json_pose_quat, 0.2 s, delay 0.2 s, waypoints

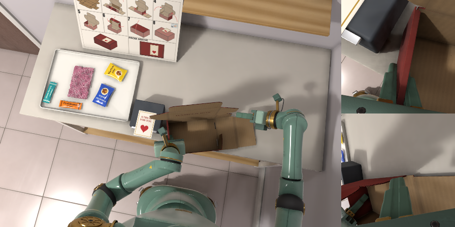R 545 -162 857, 12 76 -64, 18 -65 -74, 0. L 408 100 822, 47 12 -87, 27 -96 1, 6. Base. Camera 273 60 1923, 21 5 -98, 18 -98 -1
{"right": {"position": [0.545, -0.162, 0.857], "rotation": [0.417, -0.903, -0.057, -0.092], "gripper": 0.000}, "left": {"position": [0.408, 0.100, 0.822], "rotation": [0.030, -0.958, -0.134, -0.250], "gripper": 0.006}, "base": [0.000, 0.000, 0.000]}

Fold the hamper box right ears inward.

{"right": {"position": [0.556, -0.121, 0.854], "rotation": [0.424, -0.890, -0.022, -0.167]}, "left": {"position": [0.407, 0.099, 0.822], "rotation": [0.027, -0.959, -0.129, -0.251], "gripper": 0.004}}
